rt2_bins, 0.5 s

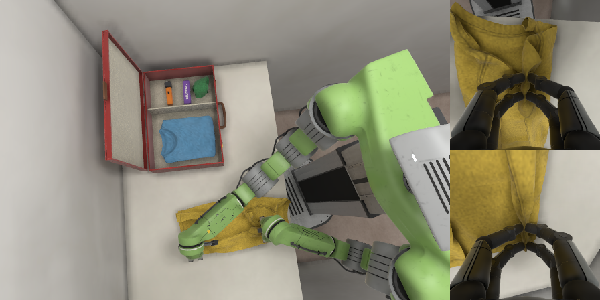R 584 20 35, 13 18 -98, 20 96 20, 0, tips 18 -9 144, 18 6 143, -18 8 144, -18 -8 143. L 283 53 47, 1 6 -100, 25 97 6, 0, tips 19 10 144, 18 -7 143, -18 -8 143, -18 8 144. Base. Camera 403 -88 1257, -6 -18 -98, -93 36 -1

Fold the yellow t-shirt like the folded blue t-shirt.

0 128 126 121 131 127 127 255 128 128 128 128 128 128 128 128 128 128 128 128 127 125 116 131 127 128 255 128 128 128 128 128 128 128 128 128 128 128 128 128 128 128
